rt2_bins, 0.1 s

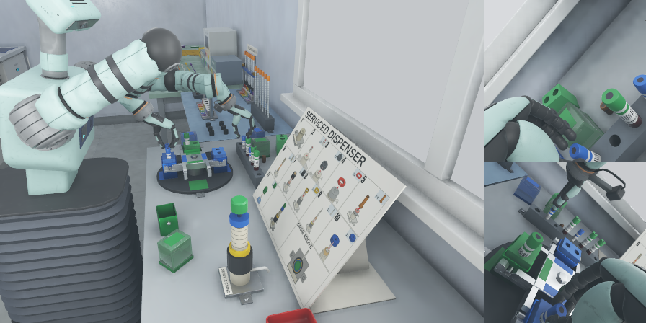R 334 4 107, 2 4 -100, 98 -18 1, 10, tips 13 27 104, 18 51 106, 4 49 104. L 596 84 90, 0 0 -100, -100 -4 0, 21, tips 13 -22 104, 18 -55 105, 3 -56 105. Base. Camera 384 -1005 544, 17 88 -45, 98 -19 -1

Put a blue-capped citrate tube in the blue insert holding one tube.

0 128 128 129 128 128 128 211 128 127 128 128 130 128 128 129 128 128 128 127 128 128 128 231 128 127 128 128 128 128 128 128 128 128 128 128
